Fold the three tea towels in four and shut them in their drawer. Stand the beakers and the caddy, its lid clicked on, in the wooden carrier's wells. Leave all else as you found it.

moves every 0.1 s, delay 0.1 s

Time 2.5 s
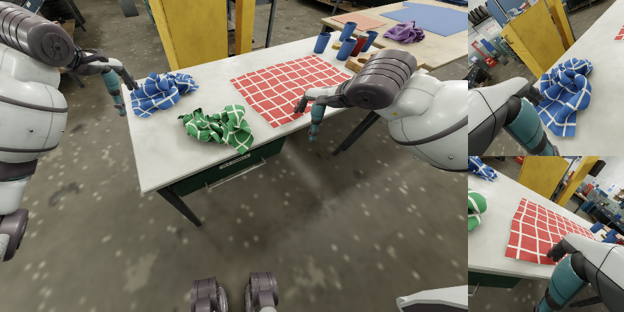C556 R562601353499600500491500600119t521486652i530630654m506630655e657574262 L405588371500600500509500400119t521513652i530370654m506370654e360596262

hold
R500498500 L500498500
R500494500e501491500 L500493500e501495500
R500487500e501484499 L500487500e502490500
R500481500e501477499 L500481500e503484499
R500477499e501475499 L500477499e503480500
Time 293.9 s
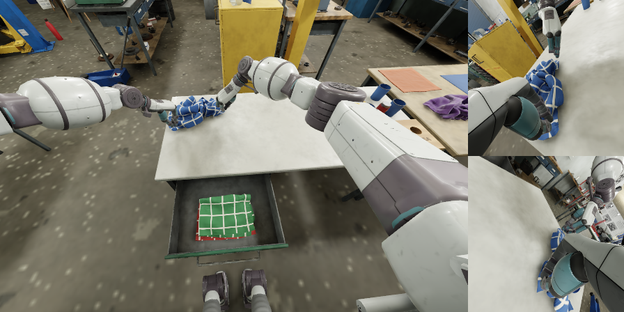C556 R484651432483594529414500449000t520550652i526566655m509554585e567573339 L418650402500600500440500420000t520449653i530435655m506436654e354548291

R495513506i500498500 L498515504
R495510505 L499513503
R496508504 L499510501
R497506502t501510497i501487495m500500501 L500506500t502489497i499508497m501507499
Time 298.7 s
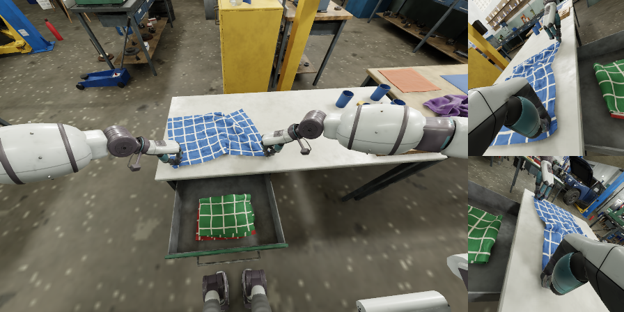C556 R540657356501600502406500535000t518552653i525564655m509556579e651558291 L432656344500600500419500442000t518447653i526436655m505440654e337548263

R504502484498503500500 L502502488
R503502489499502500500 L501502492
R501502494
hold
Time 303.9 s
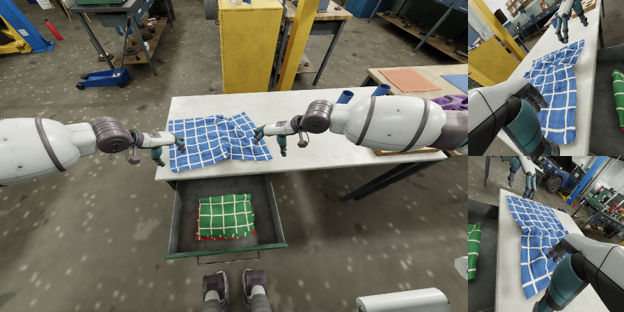C556 R539644359500600500417500555118t521488652i530625655m505628655e653555288 L431644347500600500434500425080t521492653i530392655m506392654e335546257

R494496520500510500500t500511500i500490500m500489500 L495496517500485500500
R493496522500511500500t500510500i500490500m500489500 L495497519501483500500e503503507
R493497521500512500500t500509500i500497500m500495500 L495497519501483500500
R493498521501511500500t500504500i500497500m500495500 L495498518501484500500
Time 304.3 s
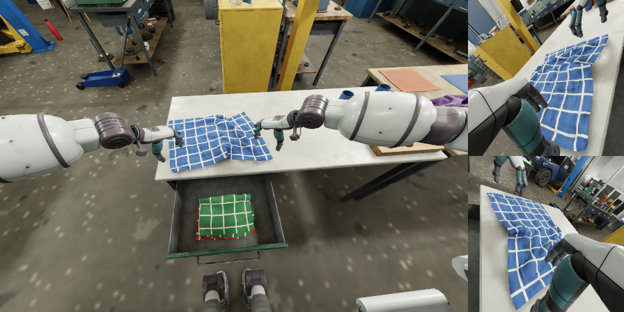C556 R536642366500600499424500566092t521501654i530612655m506614655e651556292 L429643353500600500449500414080t521492653i530392655m506392654e336547259

R494499520501511500500t500503500i500498500m500496500 L495499518500484500500
R493499520501511500500t500499500i500501500m500499500e489504513 L495499518500484501500
R493499520501511500500t500508500i500496500m500497500 L495499518501483501500
R492500520501511500500t500500499i500500499m500499500 L495500517501483500500
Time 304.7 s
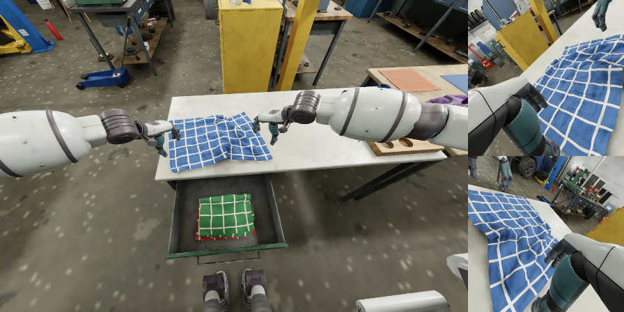C556 R534642374500600499436500577083t521506654i530610655m506609655e647559297 L427642361500600499471499404080t521492653i530392655m506392654e337550263

R493502519500511500500t500501500 L496502516500484500500
R492503519500510500500i500501500 L496503516500484500500
R493505519500510499500 L496505516501484501500e509506517
R492506518501511499500i500499500 L496506516501483501500
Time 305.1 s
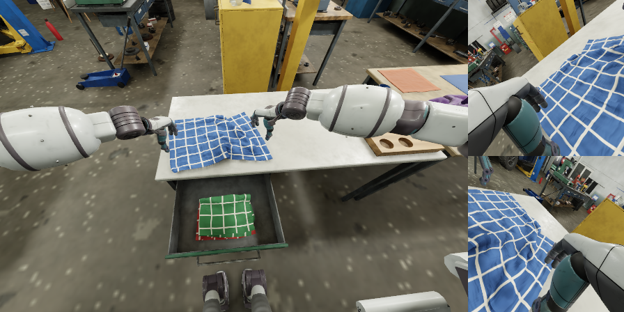C556 R531643383500600499449500586081t521508653i530609654m506608655e641562302 L425643368501600499494499400080t521492653i530392655m506392654e340553268

R493507517501511500500 L496507516500484501500
R493507515501509500500e487506511 L497507514500486500500
R494507513501508500500 L497507511500488500500
R495505510501506500500 L498505508500491500500
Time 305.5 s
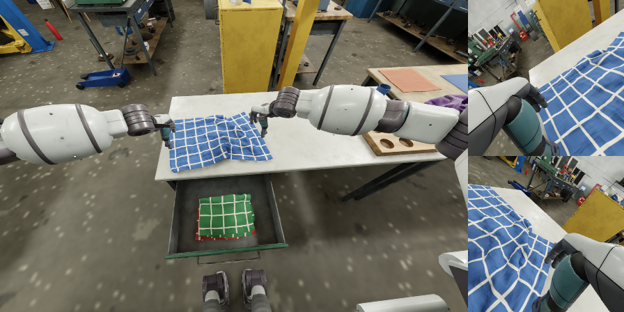C556 R528645389500600499462501592080t521508654i530608654m506608655e636565307 L423645374500600500516500401080t521492653i530392655m506392654e344556274

R497505506500504500500 L499505505500494501500
L500502503501497501500
hold
hold
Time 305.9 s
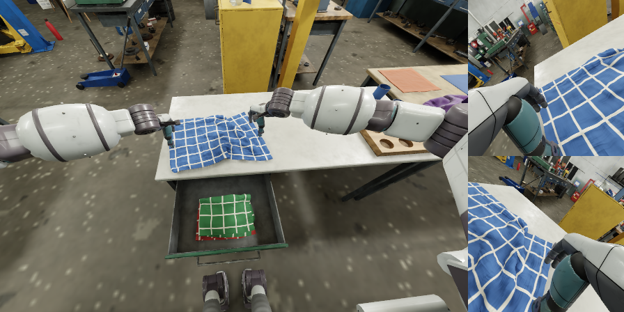C556 R526647392500600500467500595080t521508654i530608654m506608655e633567309 L423647376500600500526500403080t521492653i530392655m506392654e346558277

hold
hold
R500503501 L500503500
R500506502 L500506500
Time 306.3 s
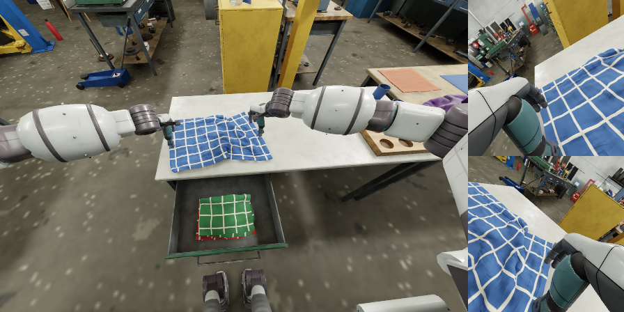C556 R526647392500600500467500595080t521508654i530608654m506608655e633567310 L422647377500600500526500403080t521492653i530392655m506392654e346558277

R499510502500499500500 L500509500
R499512503500498500500 L499512500500499500500
R499513503 L499513500
R500513503500499500500 L499513501
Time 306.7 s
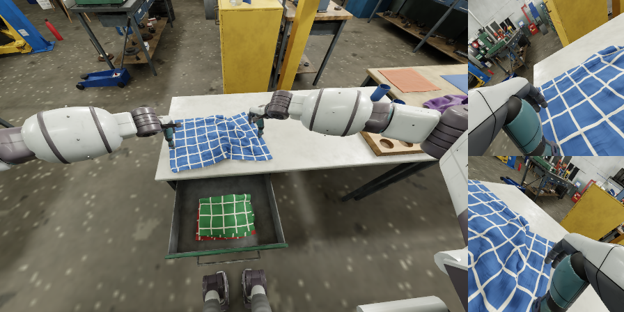C556 R526650393500600500466500594080t521508654i530608654m506608655e632569310 L422650377500600500526500403080t521492653i530392655m506392654e347559278

R499512503500499500500 L500511501e502502503
R500511503500499500500 L500511500
R500509502 L500508500
R500506501501499500500 L500506501
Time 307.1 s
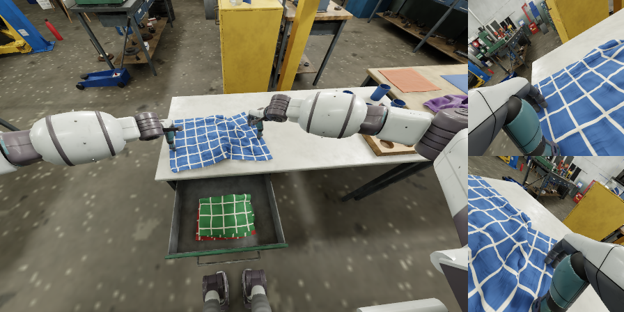C556 R526655394500600499465501594080t521508654i530608654m506608655e631571310 L422655377500600500526500404080t521492653i530392655m506392654e347561278

hold
hold
hold
Lt500500501
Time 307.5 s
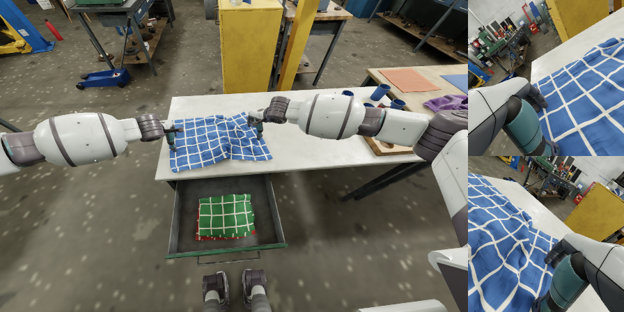C556 R526657395500600500464500593080t521508654i530608654m506608655e630572310 L422657377500600500527500404080t521492653i530392655m506392654e348562279

R500501500i500498501m500498500 Lt500496501i500501500m500502501
R500502500t500503500i500494500m500495500 L500503500t500493500i500504499m500505500
R500504500i500495500 L499504500t500496500i500504500
Ri500496500m500495500 L499505499t501496500i500505500m500505500
Rt500503500i500495500m500495500 Lt501496500i500505500m500505500
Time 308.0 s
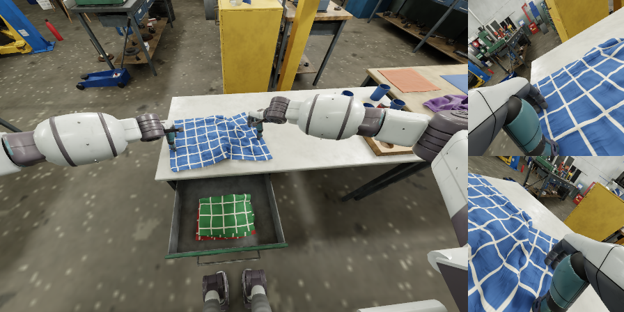C556 R525657395500600501464500593075t521508654i530603655m506604654e630572311 L422657377500600500526500404073t521489653i529396654m506396654e348562279

Rt500503500i500495500m500495500 Lt500496500i500505500m500505500
Rt500503500i500495500m500495500 Lt500496500i500505500m500505500
Rt500504500i500495500m500495500 Lt500495500i500505500m500505500
Ri500495500m500495500 Li500505500
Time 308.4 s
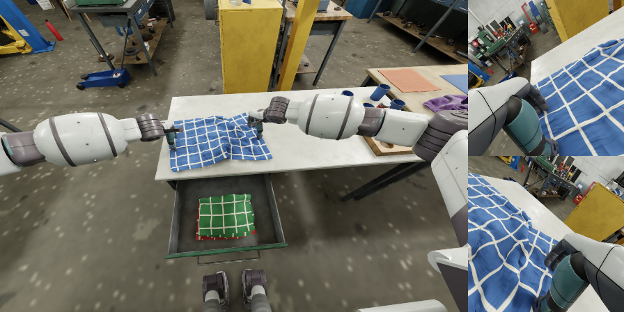C556 R525657395500600500464500593069t521510653i530599655m506599654e630572311 L422657377500600500526500404066t521488653i529402655m506401654e348562279

Rt501504500i500495500m500495500 Lt500495500i500505500m500504500
Rt501505500i500495500m500495500 Lt500495500i500505500m500504500
Ri500495500m500495500 Lt500494500i500505500m500504500
Rt500505500i500495500m500495500 Li500505500m500504500
